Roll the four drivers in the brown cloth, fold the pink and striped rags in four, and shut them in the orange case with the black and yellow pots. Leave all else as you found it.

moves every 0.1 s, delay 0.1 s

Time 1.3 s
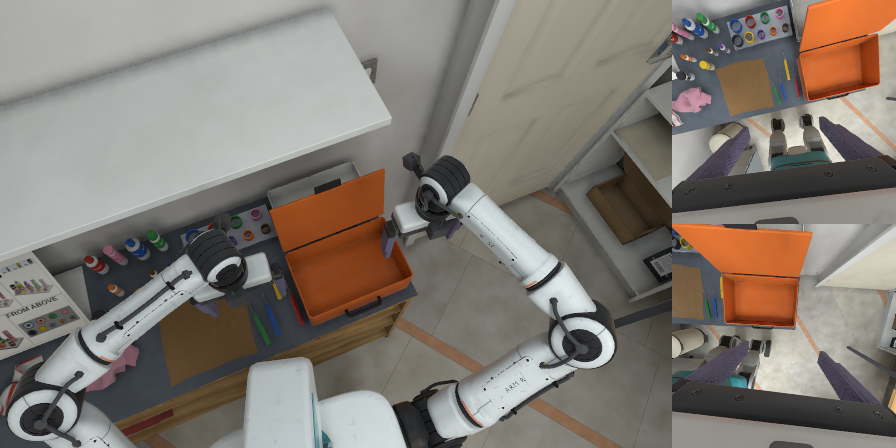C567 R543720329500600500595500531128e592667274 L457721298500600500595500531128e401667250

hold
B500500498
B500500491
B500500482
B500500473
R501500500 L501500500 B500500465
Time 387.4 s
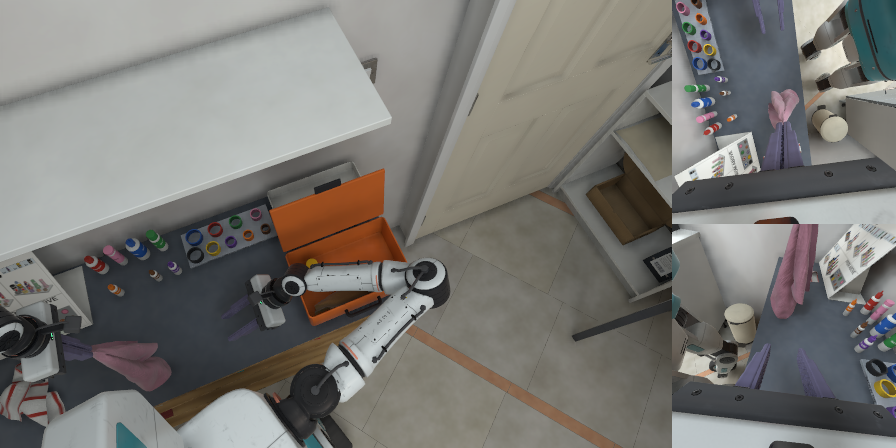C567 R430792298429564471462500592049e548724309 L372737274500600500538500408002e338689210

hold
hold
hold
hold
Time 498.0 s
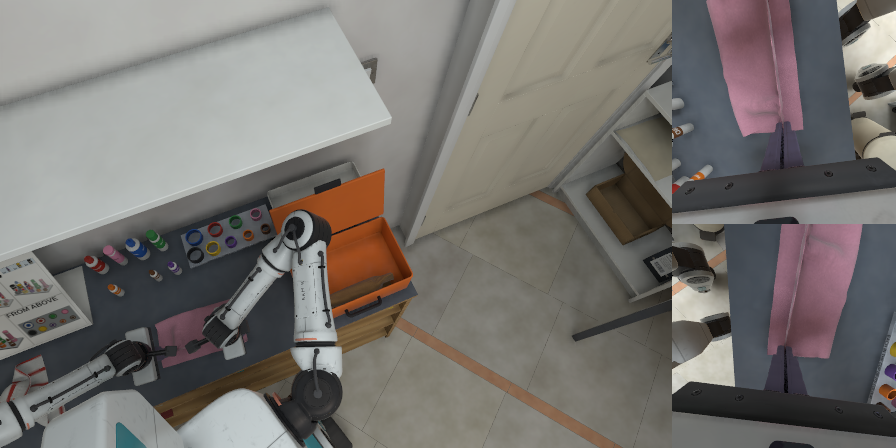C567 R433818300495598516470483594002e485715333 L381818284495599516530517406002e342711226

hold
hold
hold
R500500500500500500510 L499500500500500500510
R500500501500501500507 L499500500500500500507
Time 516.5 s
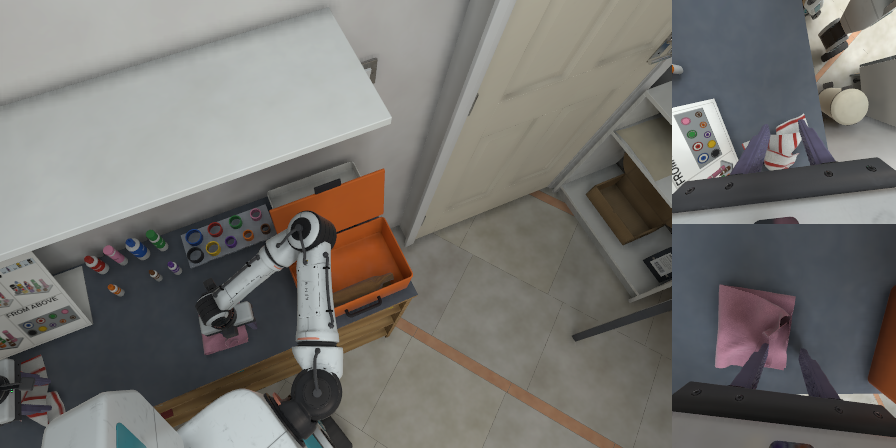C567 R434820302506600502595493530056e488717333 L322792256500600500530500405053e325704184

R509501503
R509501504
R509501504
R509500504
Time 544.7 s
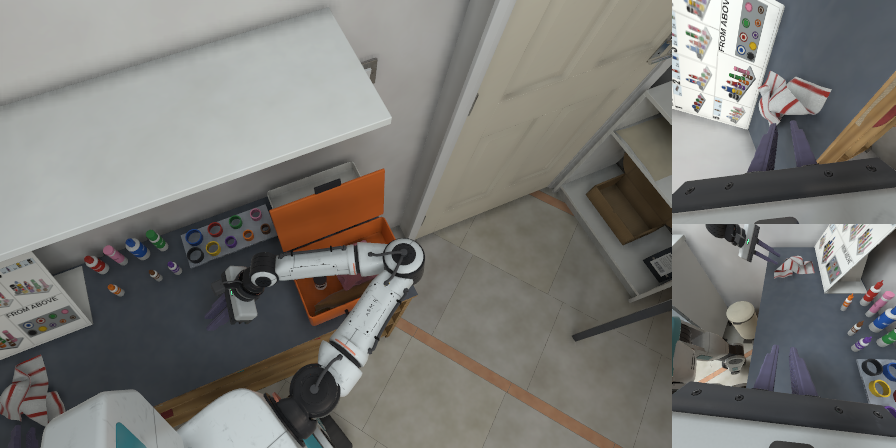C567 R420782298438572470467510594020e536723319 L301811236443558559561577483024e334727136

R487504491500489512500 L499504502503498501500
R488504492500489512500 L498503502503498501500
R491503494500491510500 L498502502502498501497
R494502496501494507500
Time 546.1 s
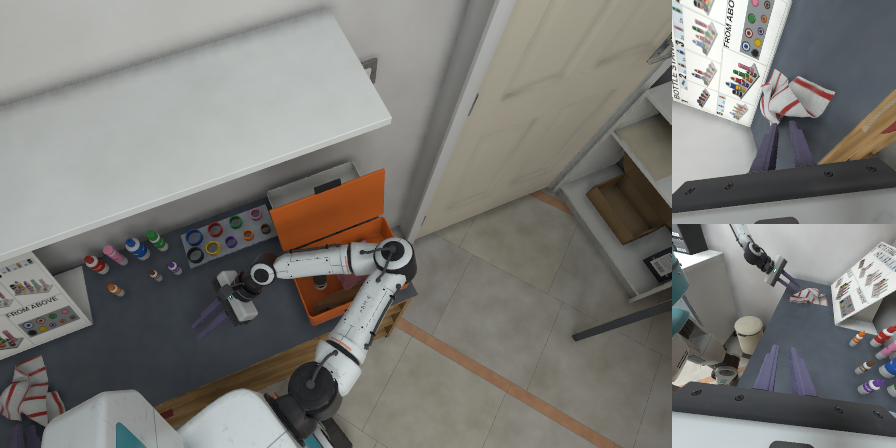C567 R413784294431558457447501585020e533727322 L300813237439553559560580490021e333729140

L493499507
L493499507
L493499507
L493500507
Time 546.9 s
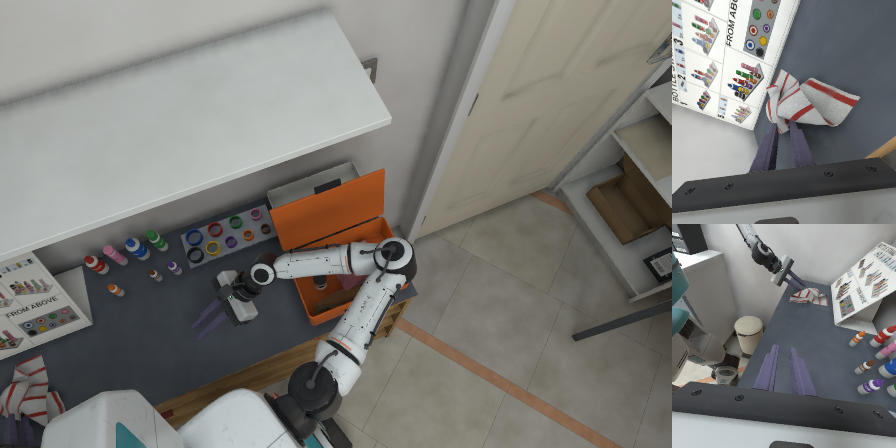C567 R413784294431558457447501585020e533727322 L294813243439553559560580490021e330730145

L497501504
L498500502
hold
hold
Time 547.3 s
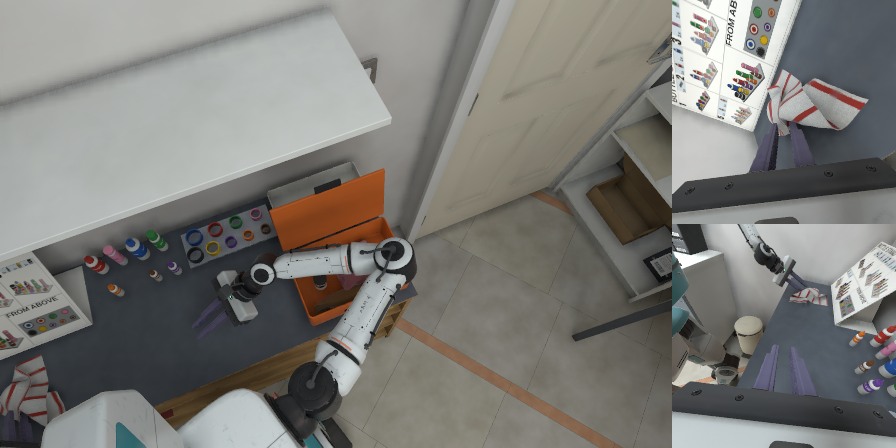C567 R413784294431558457447501585020e533727322 L292813245439553559560579490021e330730146

hold
hold
L500500500500500500494
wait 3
L500500500500500500495
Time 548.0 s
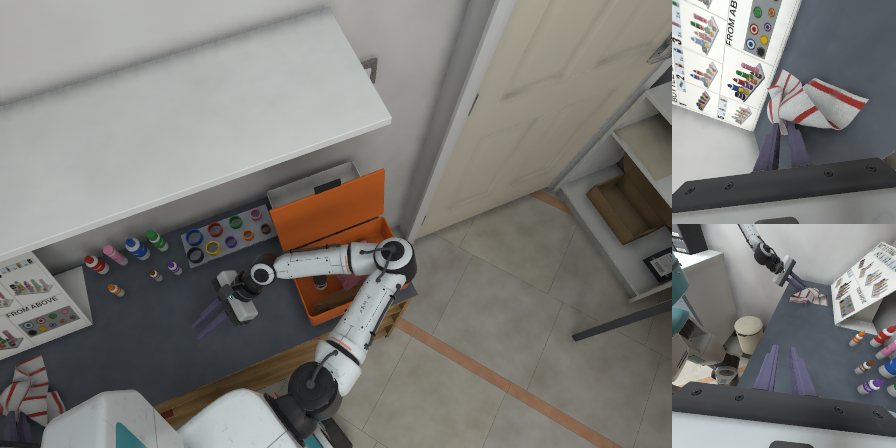C567 R413784294431558457447501585020e533727322 L292813245439553559560580490015e330730146

hold
L500500500500500500497
hold
L500500500500500500497
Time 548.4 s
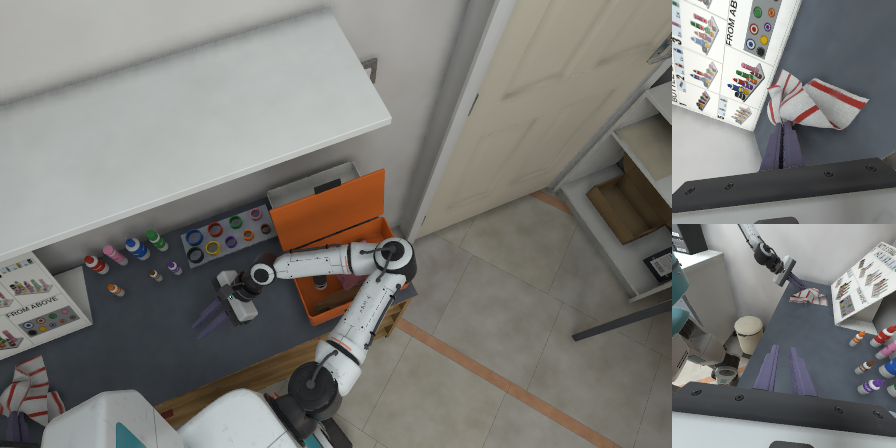C567 R413784294431558457447501585020e533727322 L292813245439553559560580490004e330730146

hold
hold
hold
L500497500498501500500
L501493501497502499504
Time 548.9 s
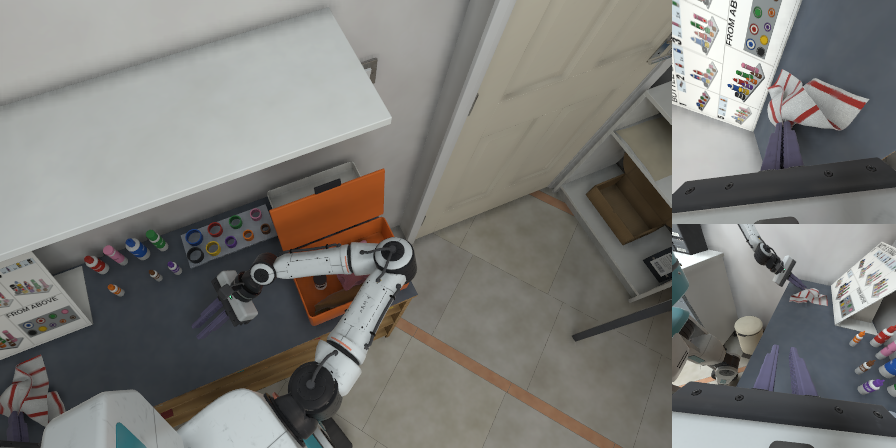C567 R413784294431558457447501585020e533727322 L292813245439553559560579490002e330730146

L503487502496502498500
L505483503495503498500
L506480503494503498500
L507479504494503498500
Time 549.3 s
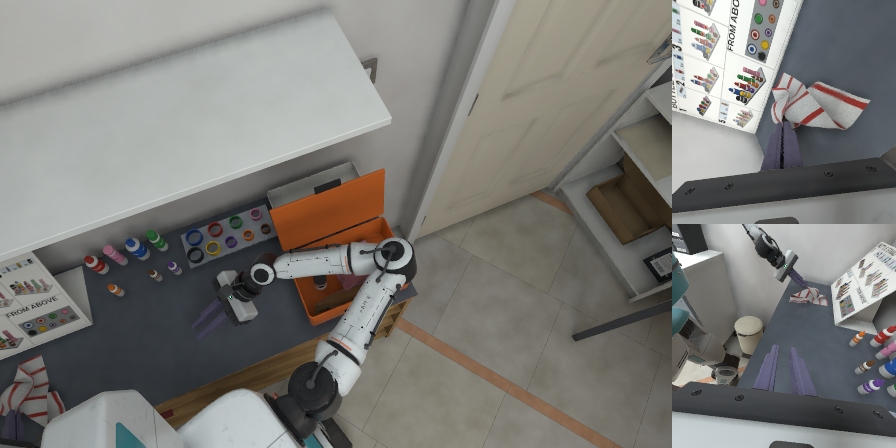C567 R413784294431558457447501585020e533727322 L294808246443558558561577483002e330727144

L508477505493504497500
L508476505493505497500
L510473506491506496500
Re500501500 L512470507490507495500e498486503
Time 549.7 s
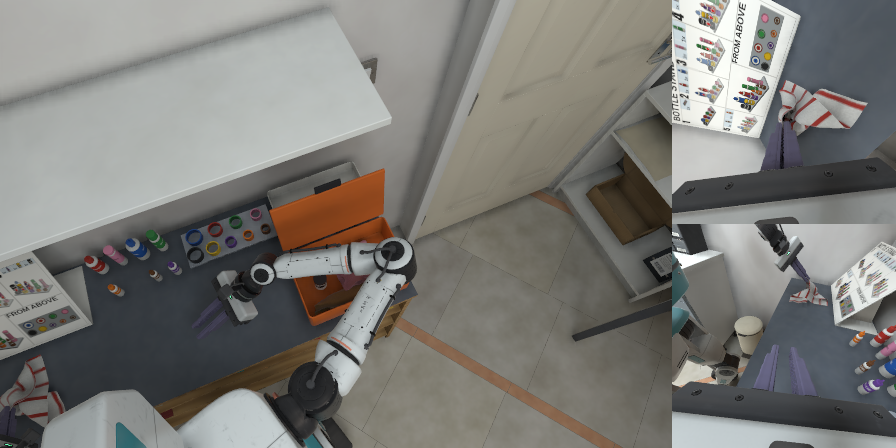C567 R413784294431558457447501585020e533727322 L297798247448566555563573472002e331723142

L515467508489507495500e497484507
Re500496500 L516466508489507495500e497484510
L517466509489507494500e494483516
L518465510490508494500e494482520
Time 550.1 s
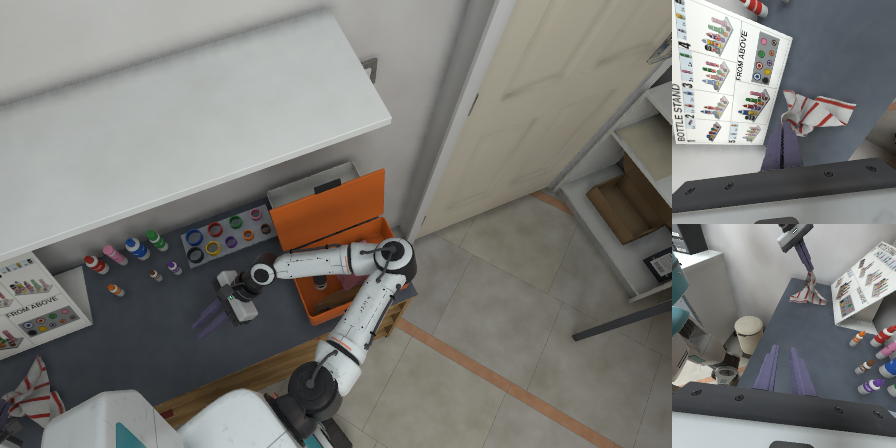C567 R413784294431558457447501585020e533727322 L303784251459577549564562455002e330717144

L520467509489508495500e495478520
L521468508490507495500
L522469508490506495500
L523470508491506496500
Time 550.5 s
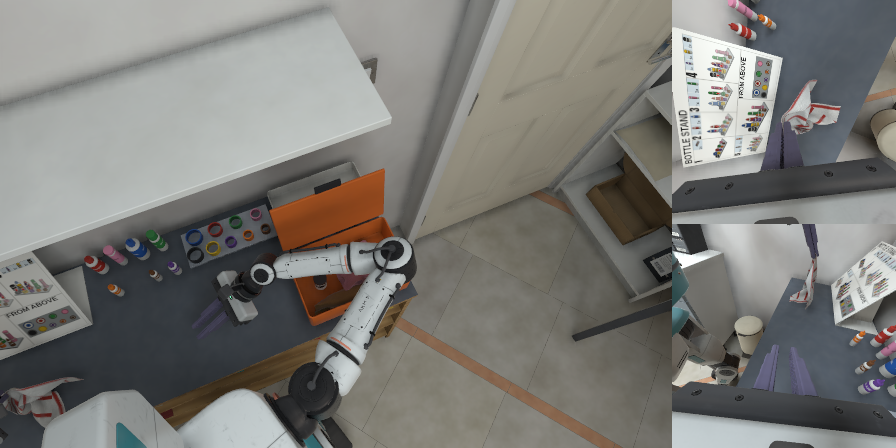C567 R413784294431558457447501585020e532727322 L311769255470587540563549439002e328708153

L525472508492506496500
L527472508492506496500
L529472509492506496500
L531473510492506496500
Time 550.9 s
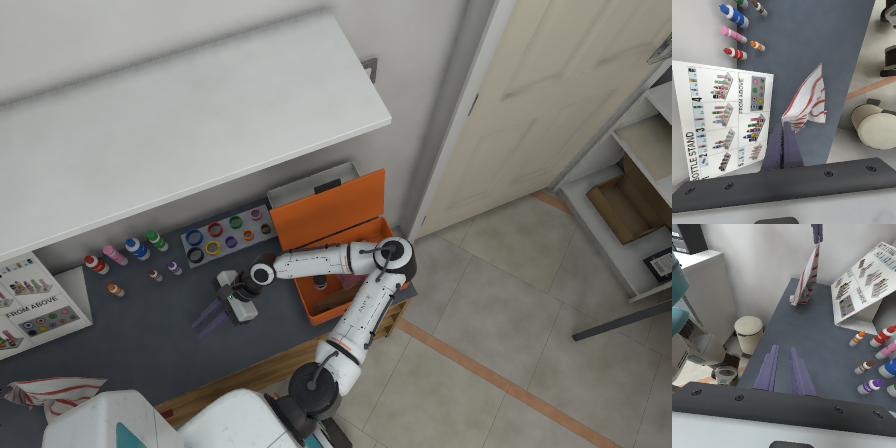C567 R413784294431558457447500585020e532726322 L322756258479593531559537428002e327700163

L531475510492506496500
L532477509492506496500e508477530
L532480509492506496500
L531482509492506496500
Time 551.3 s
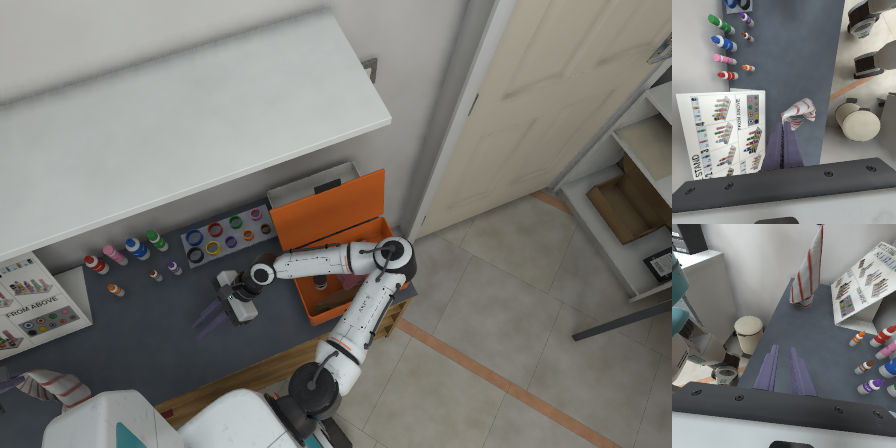C567 R413784294431558457447501585020e532726322 L335745263488597521554524419002e330690176

L530486509493505497500
L530489509494503497500
L530490509495502497500
L529491509496501498500e512488521
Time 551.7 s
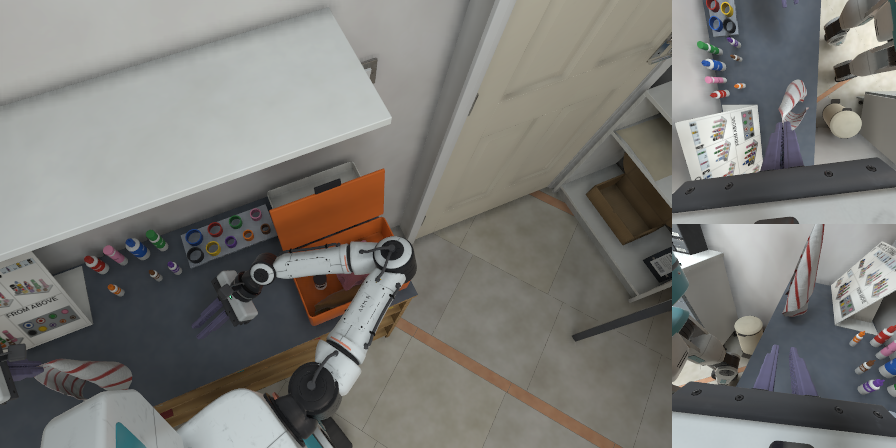C567 R413784294431558457447501585020e532726322 L349738267493599511549513414002e333684188

L529492509496501498500e513488520
L529492508496501498500e513491520
L529494509497501497500e513493521
L528495509497501497500
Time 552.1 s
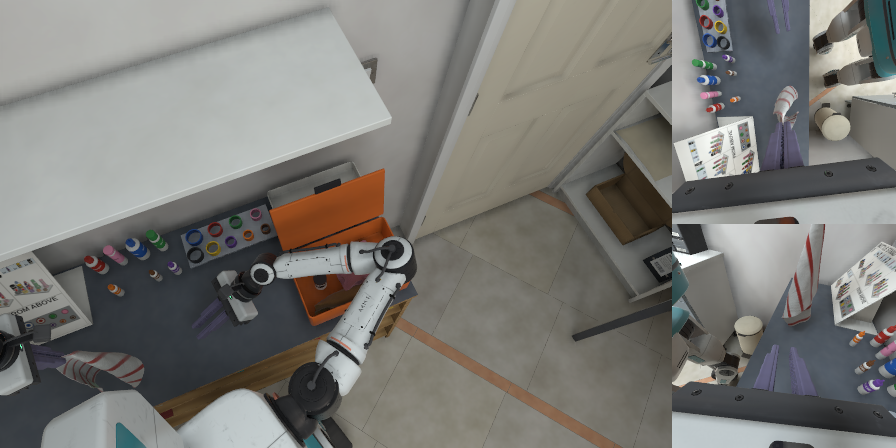C567 R413784294431558457447501585020e532726322 L361734271497600504548505412002e339679198

L522497506497501498500
L516500504498501499500
L508500502
hold
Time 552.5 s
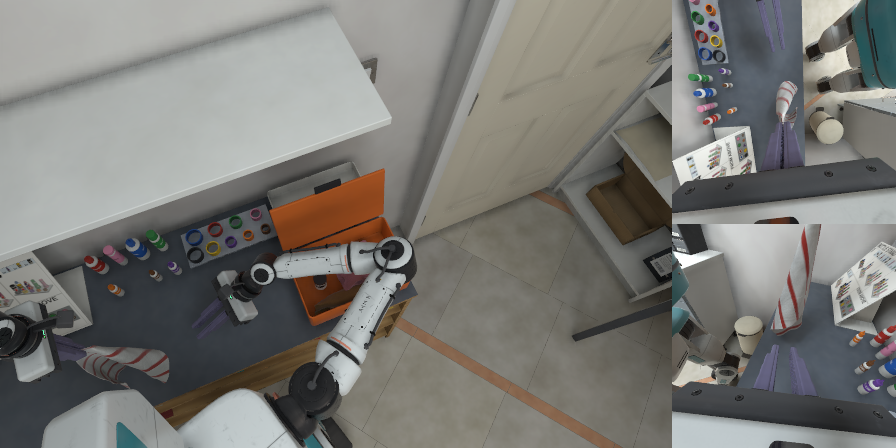C567 R413784294431558457447501585020e532726322 L371733274499600500547500412002e343678205

hold
hold
hold
hold
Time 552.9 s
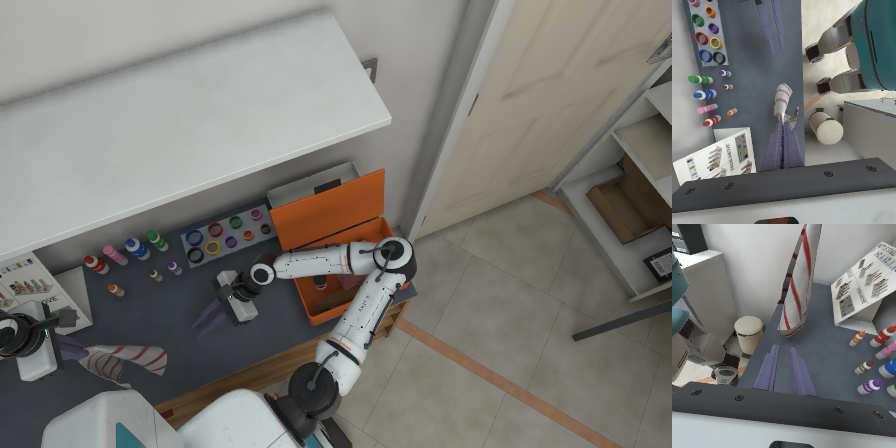C567 R413784294431558457447501585020e532726322 L372733274500600500547500412002e343677205

hold
hold
hold
hold
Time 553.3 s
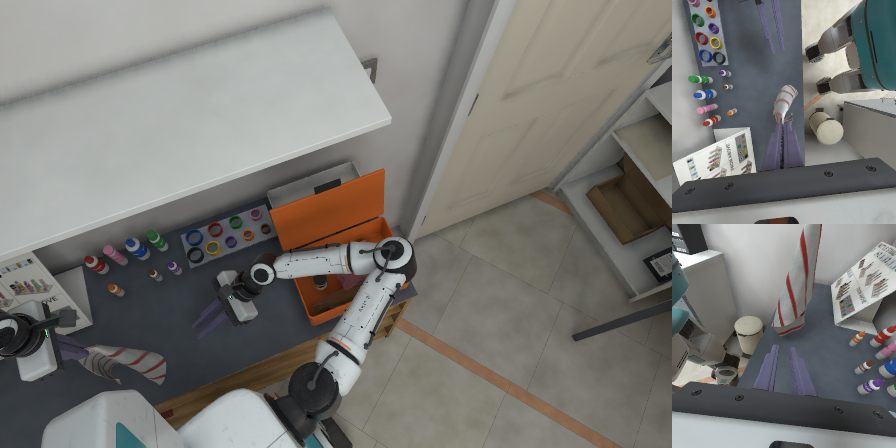C567 R413784294431558457447501585020e532726322 L372733274500600500547500412002e343678205

hold
hold
hold
hold
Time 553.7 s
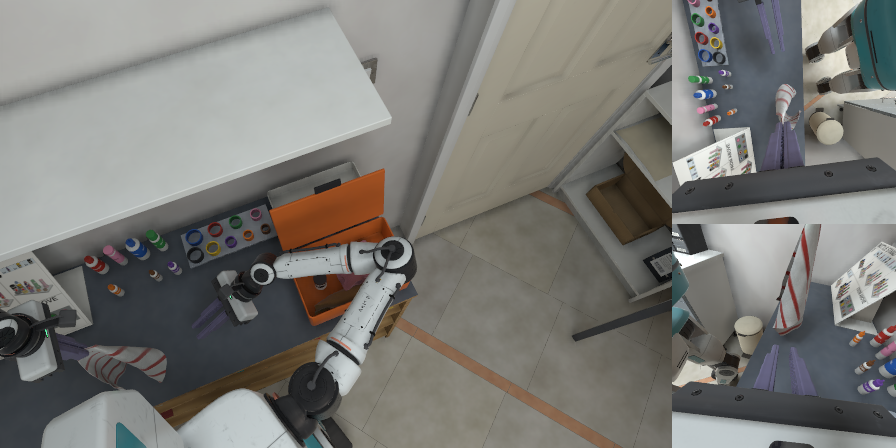C567 R413784294431558457447501585020e532726322 L372733274500600500547500412002e343678205

hold
hold
hold
hold
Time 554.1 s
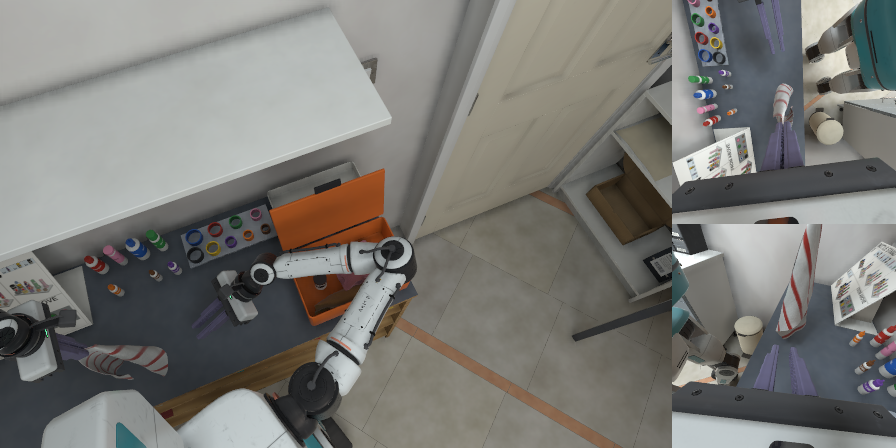C567 R413784294431558457447501585020e532726322 L372733274500600500547500412002e343678205

hold
hold
hold
hold
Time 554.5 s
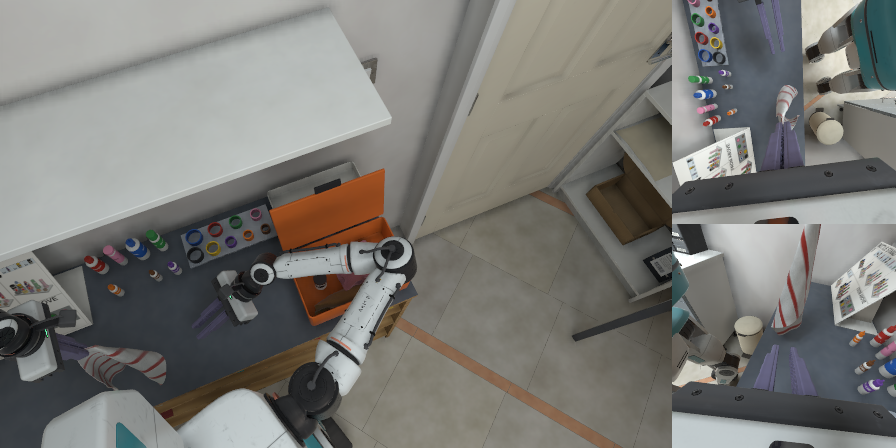C567 R413784294431558457447501585020e532726322 L372733274500600500547500412002e343678205

hold
hold
hold
hold
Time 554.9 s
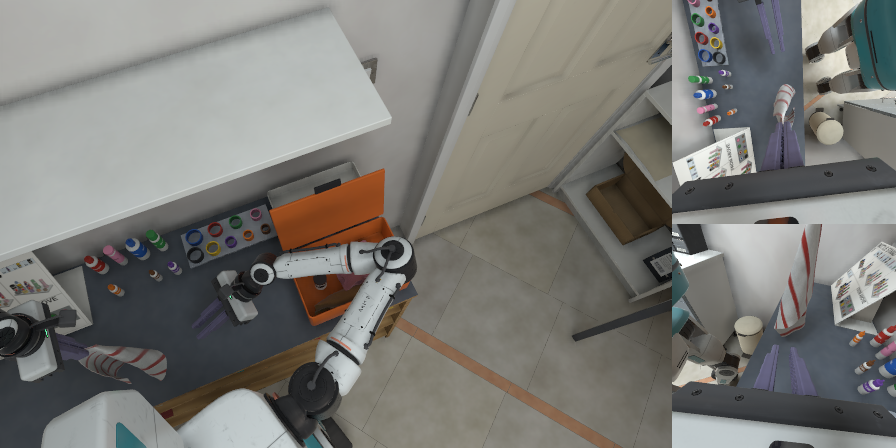C567 R413784294431558457447501585020e532726322 L372733274500600500547500412002e343678205

hold
hold
hold
hold
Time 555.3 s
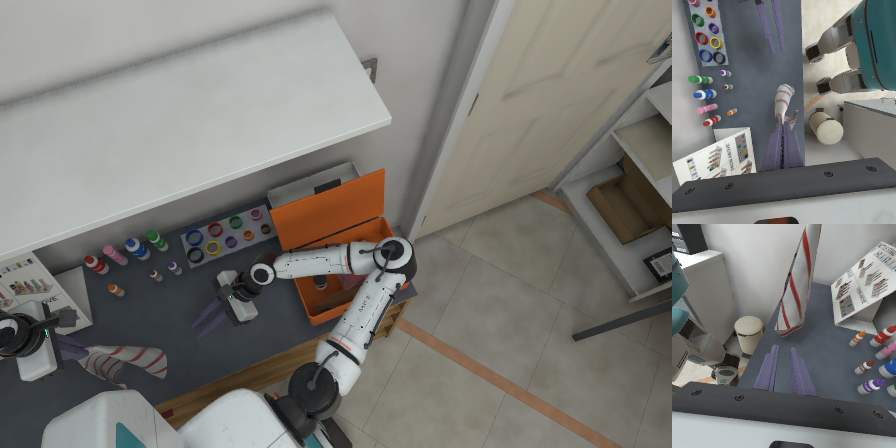C567 R413784294431558457447501585020e532726322 L372733274500600500547500412002e343678205

hold
hold
hold
hold
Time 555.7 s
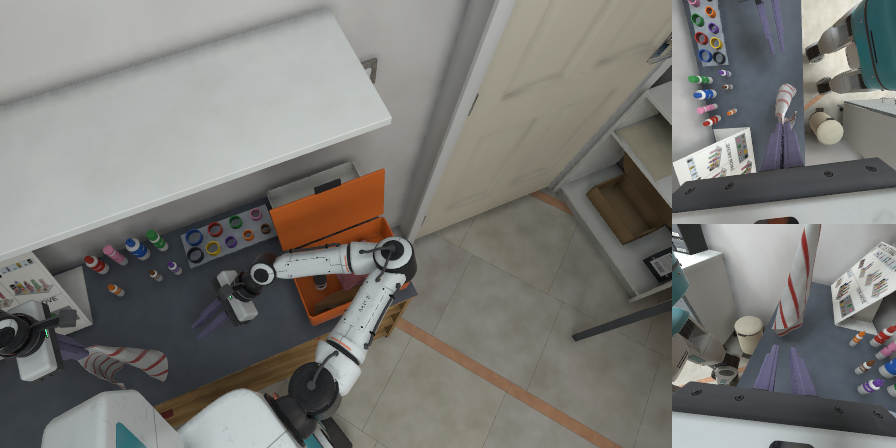C567 R413784294431558457447501585020e532726322 L372733274500600500547500412002e343678205

hold
R498500498500500501500 L500500501499497500500
R495500495 L500500501499493500500
R493500493499500501500 L500500500500490500500
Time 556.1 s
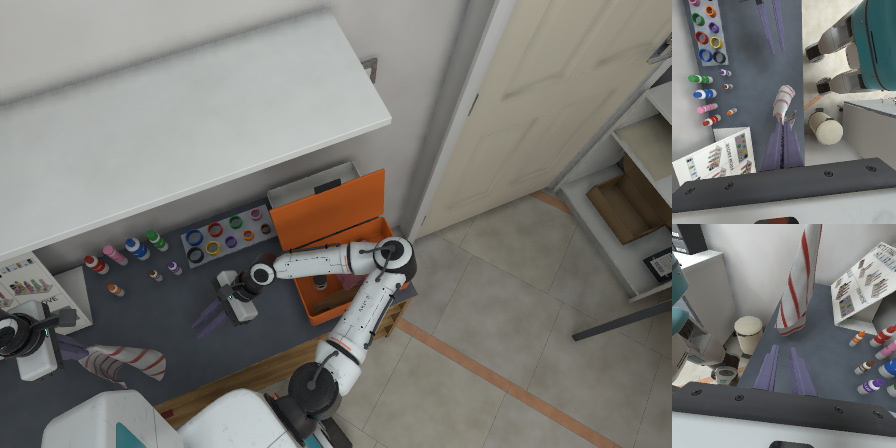C567 R413784294430557457447500585020e532726322 L372733274500600500548500412002e344677206

R491499491499500502500 L500500500500488500500
R491499491499500502500 L500500500500487500500
R491499491 L500500501500486500500e503494498
R490499491499499501500 L500500501500486500500
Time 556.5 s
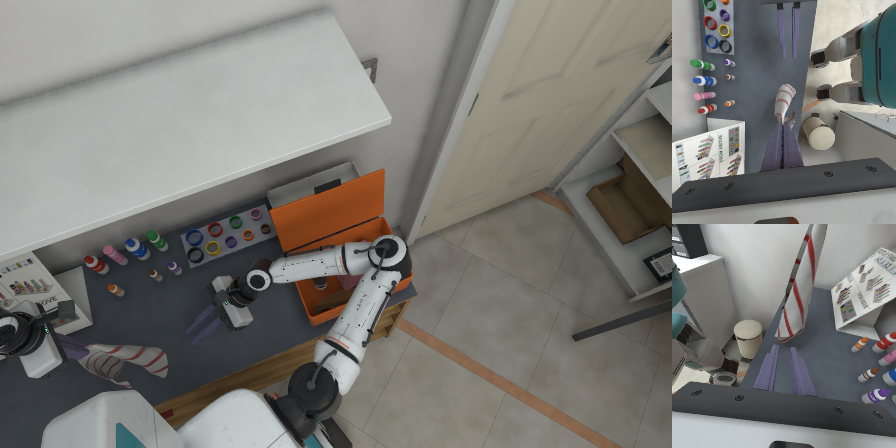C567 R409784290429555456447500585020e529727323 L372733274500600500562500422002e344677206

R490499491499499502503 L500500500500486500500
R490500491499500502500 L499500501500486500500
R491500490499500502500 L500500501500486500500
R491499490 L500500500500486500500
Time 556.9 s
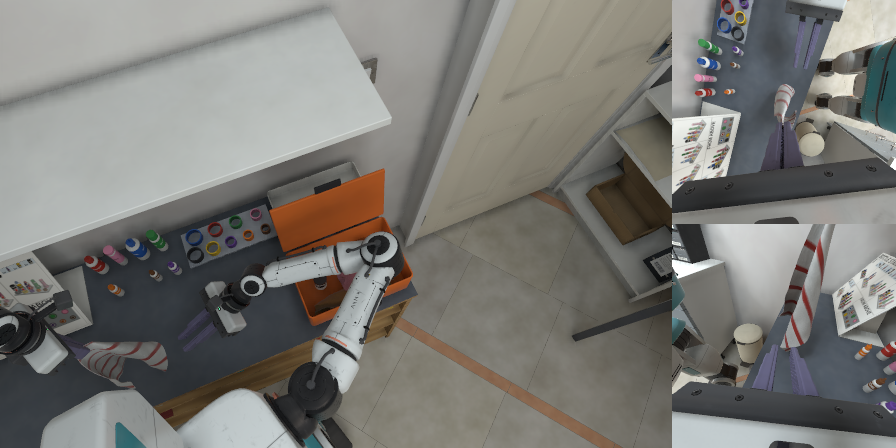C567 R405784286428553455447500585023e525728326 L372733275500600500578500437002e345675205

R491499491499499501500 L500500500500486500500
R490499491499499502500 L499500500500486500500e504495498
R490500491499500502500 L499500501500487500500
R491499491499500502500 L500499501500487500500
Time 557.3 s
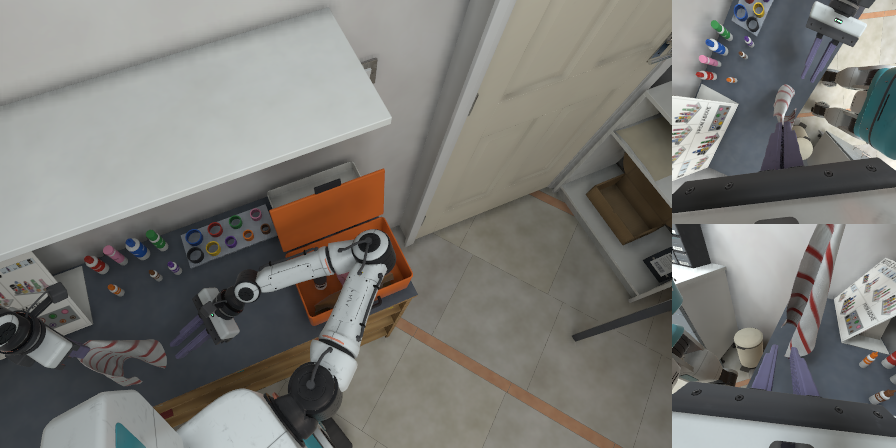C567 R401783282428551453446500584023e521729327 L371733275500600499589500455002e346673205

R491499491 L500500501500486500500
R490499491499500501500 L500500501501486500500
R490499490499499502500 L500500501501486500500
R491500491499499502500 L500500500500486500500
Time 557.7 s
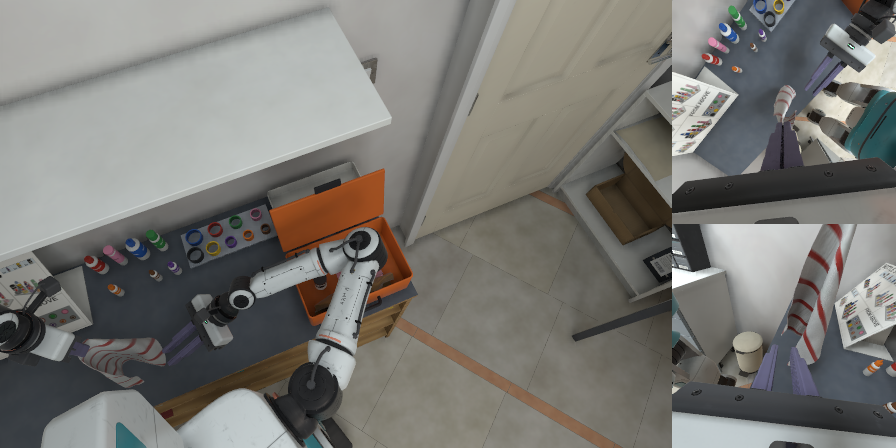C567 R397783278427548452446500584023e516730329 L371733275500600500597500474002e347672204

R491500491 L500500500499487500500e505495499
R493499493499500501500 L500500500500490500500
R495499495e493499502 L500500500500493500500
Re496498501 L500500500500496500500
